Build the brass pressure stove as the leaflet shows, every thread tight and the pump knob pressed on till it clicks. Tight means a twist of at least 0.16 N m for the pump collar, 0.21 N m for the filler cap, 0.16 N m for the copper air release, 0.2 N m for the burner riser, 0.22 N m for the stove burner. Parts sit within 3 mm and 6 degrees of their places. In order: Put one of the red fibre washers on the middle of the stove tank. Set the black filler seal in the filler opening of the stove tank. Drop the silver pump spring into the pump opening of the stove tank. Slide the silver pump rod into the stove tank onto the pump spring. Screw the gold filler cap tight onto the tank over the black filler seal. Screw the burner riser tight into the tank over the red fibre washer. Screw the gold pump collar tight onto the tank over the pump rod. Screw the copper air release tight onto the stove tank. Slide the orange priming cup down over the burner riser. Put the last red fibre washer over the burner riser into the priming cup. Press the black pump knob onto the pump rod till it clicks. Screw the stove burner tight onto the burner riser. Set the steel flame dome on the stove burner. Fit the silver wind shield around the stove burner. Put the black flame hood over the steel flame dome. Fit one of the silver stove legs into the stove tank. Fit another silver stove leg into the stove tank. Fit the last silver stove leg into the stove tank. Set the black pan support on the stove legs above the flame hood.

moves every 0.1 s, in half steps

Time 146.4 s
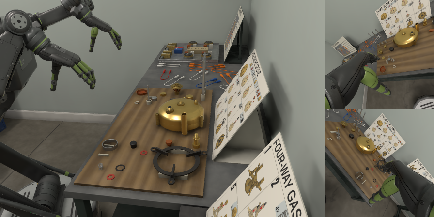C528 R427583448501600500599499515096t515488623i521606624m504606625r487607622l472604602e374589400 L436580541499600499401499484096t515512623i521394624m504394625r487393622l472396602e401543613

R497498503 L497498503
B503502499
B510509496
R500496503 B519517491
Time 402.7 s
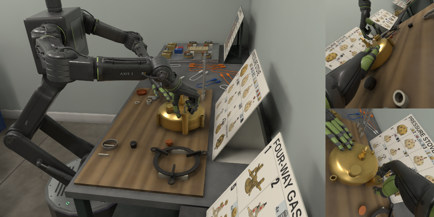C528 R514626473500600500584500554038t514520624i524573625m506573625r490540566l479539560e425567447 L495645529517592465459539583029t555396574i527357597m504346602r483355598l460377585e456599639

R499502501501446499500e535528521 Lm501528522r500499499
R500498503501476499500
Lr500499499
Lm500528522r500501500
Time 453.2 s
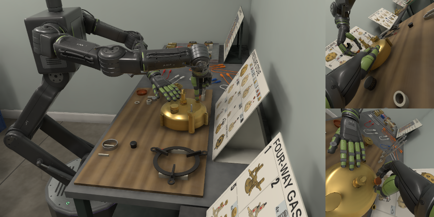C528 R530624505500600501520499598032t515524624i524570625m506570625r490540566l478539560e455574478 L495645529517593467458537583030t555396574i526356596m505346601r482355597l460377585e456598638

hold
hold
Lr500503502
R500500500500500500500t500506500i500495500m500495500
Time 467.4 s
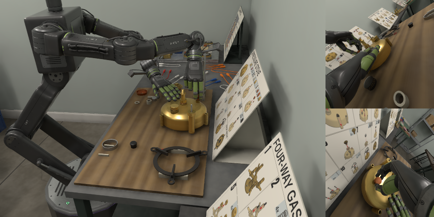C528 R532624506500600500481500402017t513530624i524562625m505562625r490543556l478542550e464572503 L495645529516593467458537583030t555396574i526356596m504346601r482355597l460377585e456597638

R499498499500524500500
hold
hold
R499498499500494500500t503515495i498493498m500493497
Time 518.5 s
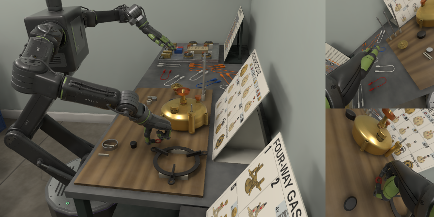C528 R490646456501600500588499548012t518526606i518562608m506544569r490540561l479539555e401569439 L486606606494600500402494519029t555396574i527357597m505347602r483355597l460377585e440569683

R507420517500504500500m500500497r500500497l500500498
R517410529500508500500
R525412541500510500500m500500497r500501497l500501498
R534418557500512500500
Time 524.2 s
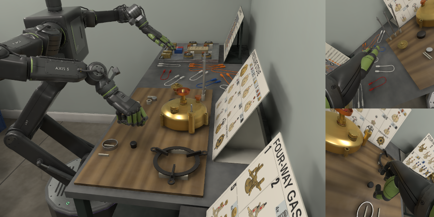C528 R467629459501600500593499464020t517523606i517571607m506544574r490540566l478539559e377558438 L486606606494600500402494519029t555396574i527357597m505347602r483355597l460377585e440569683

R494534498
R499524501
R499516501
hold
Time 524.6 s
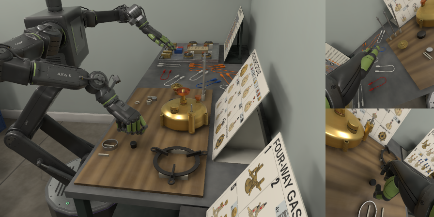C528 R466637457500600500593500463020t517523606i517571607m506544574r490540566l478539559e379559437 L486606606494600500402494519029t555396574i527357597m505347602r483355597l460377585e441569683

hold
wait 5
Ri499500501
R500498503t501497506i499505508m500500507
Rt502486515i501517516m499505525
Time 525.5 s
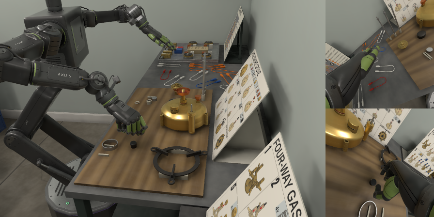C528 R466637458500600499593499463021t517522608i516573610m506543576r490540566l478539559e379559437 L486606606494600500402494519029t555396574i527357597m505347602r483355597l460377585e441569683

Rt500475517i503527515m499529544
Rt500471509i506526507m500552540
R499496501t499479501i506512501m501551522
Rt498490499i504506499m502535506
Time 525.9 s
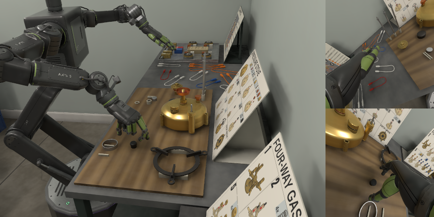C528 R466637458500600499593499463083t517494624i521603625m505582624r490540566l478539559e379559437 L486606606494600500402494519029t555396574i527357597m505347602r483355597l460377585e441569683

Rt498496499
hold
hold
hold
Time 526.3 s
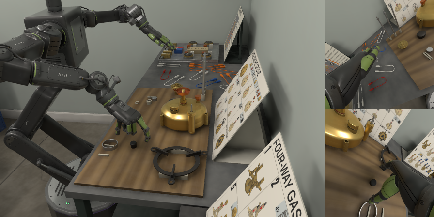C528 R466637457500600499593499463096t515488623i523606624m506606626r490540566l478539559e379559437 L486606606494600500402494519029t555396574i527357597m505347602r483355597l460377585e441569683

hold
hold
hold
hold
hold
R499498501
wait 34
Rt500518502i500488502m500489500
Ri500488502
Rt500515501i500488500m500489499
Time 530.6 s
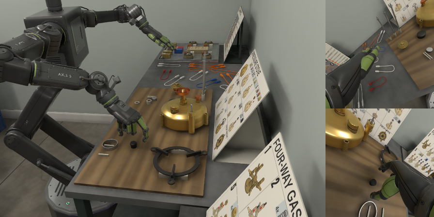C528 R466637458500600499593499463077t515503625i523595626m506596626r490540566l478539559e379559437 L486606606494600500402494519029t555396574i527357597m505347602r483355597l460377585e441569683

Rt500512500i500491499m500489499
Rt500513500i500491500m500488500
Rt500512500i501489500m500488500
Rt500504500i500488500m500488500
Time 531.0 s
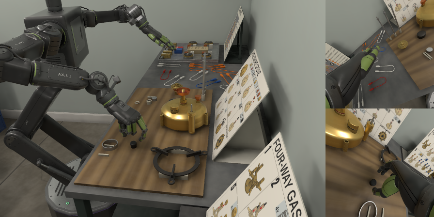C528 R466637458500600499593499463049t515517625i524581626m506581625r490540566l478539559e379559437 L486606606494600500402494519029t555396574i527357597m505347602r483355597l460377585e441569683

Rt500502500i500490500m500495500
Rt500502500m500495500
Rt500501500i500499500m500499500
Rt500510498i500495499m500494499r500500499l501500499
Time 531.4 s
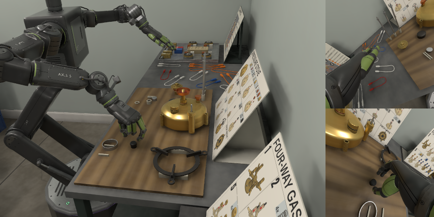C528 R466637458500600499593499463041t515519625i523574626m506575625r490540566l478539559e379559437 L486606606494600500402494519029t555396574i527357597m505347602r483355597l460377585e441569683

Rt500503499i500498499m500498499r500500501l501500500
R499506501t500499500i500501500m500499500r500500501l500500501
R499520501l500500501
R500530500m500501501
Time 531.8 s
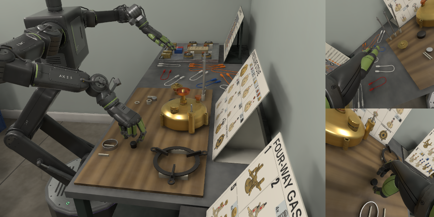C528 R467640457500600499593499463038t515520624i523574625m506573625r490540566l479539560e380559437 L486606606494600500402494519029t555396574i527357597m505347602r483355597l460377585e441569683

R500532500
R500528503
R499520501
R499512501
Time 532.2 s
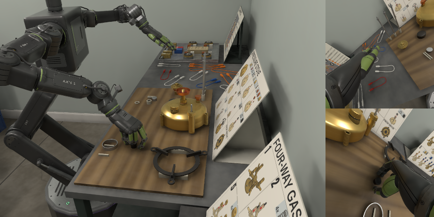C528 R467646457500600499593500463039t515520624i523574625m506574625r490540566l479539560e383561437 L486606606494600500402494519029t555396574i527357597m505347602r483355597l460377585e441569683

hold
hold
hold
Rt500505500i500495500m500495500
hold
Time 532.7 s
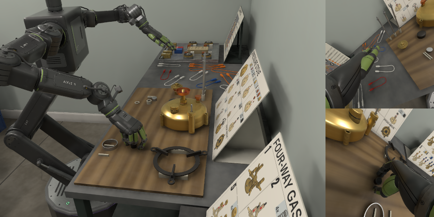C528 R467647457500600499593499463037t515521624i523573625m506573625r490540566l479539560e383561437 L486606606494600500402494519029t555396574i527357597m505347602r483355597l460377585e441569683

Rt500505500i500495500m500495500
Rt500504500i500495500m500495500
Rt500504500i500495500m500495500
Rt500504500i500495500m500495500
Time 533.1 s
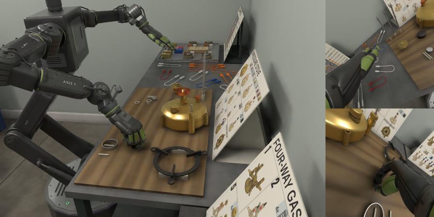C528 R467647457500600499593499463023t516527624i524565626m506565625r490540566l479539560e383561437 L486606606494600500402494519029t555396574i527357597m505347602r483355597l460377585e441569683

Rt499504500i500494500m500495500
Rt499504500i500494500m500495500
Rt500501500i500494500m500494500
R499498501t501505499i500497499m500498499r500500499
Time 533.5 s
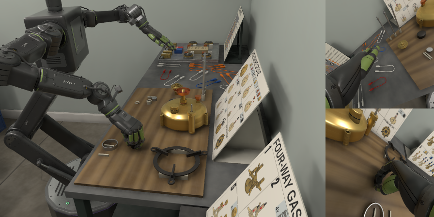C528 R467647457500600499593499463017t515528625i524561626m506560626r490540566l479539560e383561437 L486606606494600500402494519029t555396574i527357597m505347602r483355597l460377585e441569683

Rt502515495i499493497m500494496r500500497l500500498
Rt503525491i498490496m499491495
Rt503525491i498488496m499489495r500500497l501500497
Rt502524491i497487495r500500497
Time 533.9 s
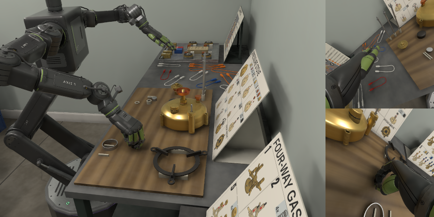C528 R467647457500600499593499463013t516532624i524561626m506560625r490540563l479539557e383561437 L486606606494600500402494519029t555396574i527357597m505347602r483355597l460377585e441569683

Rm500489495r500500497l501501498
R499488501i497486495r500500497l501501498
R499472501r500500497l500500498
R503450503l500500498
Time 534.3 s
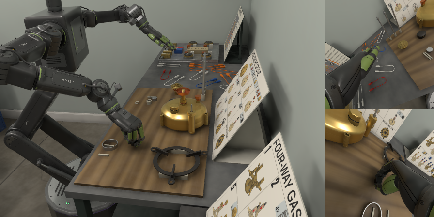C528 R467643457500600499593500463014t515532624i523561625m506560625r490540559l479540554e382560437 L486606606494600500402494519029t555396574i527357597m505347602r483355597l460377585e441569683

R512430505r500501497l500500498e482498500
R529416510
R548412518l500501498
R567418524
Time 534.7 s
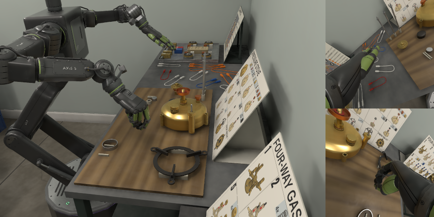C528 R475626460501600499593499463014t515532624i523561625m506560625r490541557l478541552e382561437 L486606606494600500402494519029t555396574i527357597m505347602r483355597l460377585e441569683

R582430528r500501499
R591444530
R595454534
R600460535r499501499l500501500e607512521
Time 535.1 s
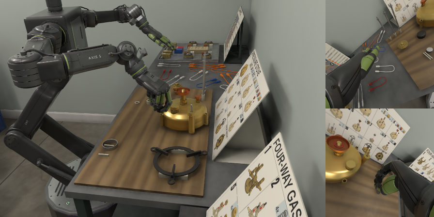C528 R492616465500600500593500463014t515532624i524561625m506560625r490542556l478541551e401565438 L486606606494600500402494519029t555396574i527357597m505347602r483355597l460377585e441569683

R601468537e604508528
R600476535e600504535
R594484533e593502540
R574490525
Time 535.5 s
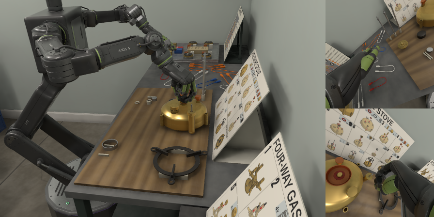C528 R514611473500600500593500463014t515532624i524561625m506560625r490543556l478542551e423566446 L486606606494600500402494519029t555396574i527357597m505347602r483355597l460377585e440569683

R551498518
R527506508
R509512502
R500512500
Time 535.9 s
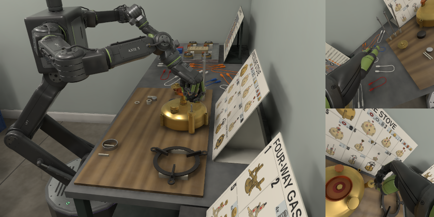C528 R521613475500600499593500463014t515532624i524561625m506560625r490543556l478542551e430567450 L486606606494600500402494519029t555396574i527357597m505347602r483355597l460377585e440569683

hold
hold
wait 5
R496498502
hold
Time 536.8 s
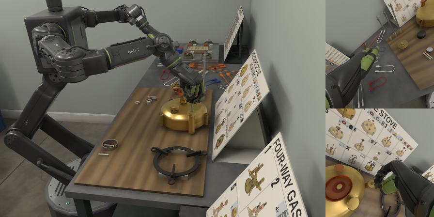C528 R521613475500600499593499463014t515532624i524561625m506560625r490543556l478542551e429567450 L486606606494600500402494519029t555396574i527357597m505347602r483355597l460377585e440569683

hold
hold
R497498500
R495502503
R493506502
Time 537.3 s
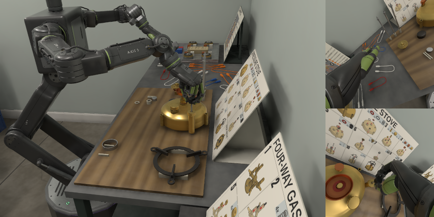C528 R521614475500600499593500463014t515532624i524561625m506560625r490543556l478542551e429567449 L486606606494600500402494519029t555396574i527357597m505347602r483355597l460377585e440569683

R493506502
R496506502
R499508501
R499508501t501523492m499490496r500501500
